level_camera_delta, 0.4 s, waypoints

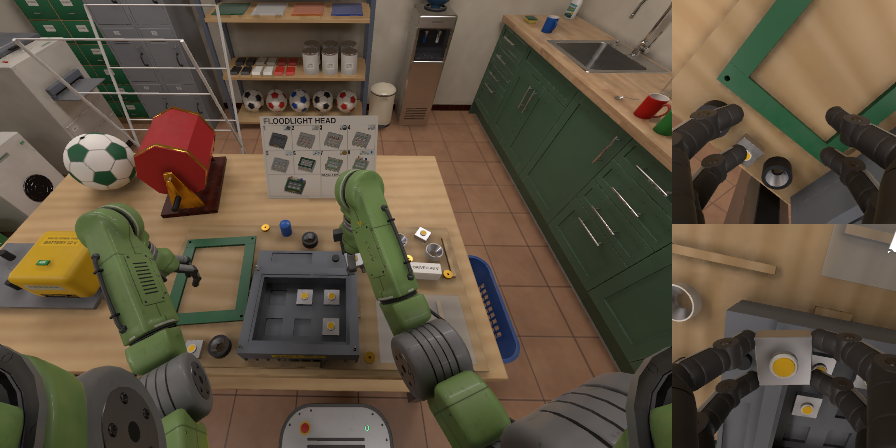R 47 622 374, 1 100 0, 21 0 -98, 38, tips 19 -27 146, 18 27 146, -18 27 146, -18 -27 146. L -401 640 298, 0 100 0, 70 0 71, 62, tips 18 39 147, 18 -39 146, -18 -39 147, -18 39 147. Base. Head 0 52. Camera 785, 0 79 62, 100 0 0

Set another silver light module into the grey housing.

R359521449500517501484t500514496i500480494m500479493r500521494 L500500500t500500500i500500500m500500500r500500499 B500500500
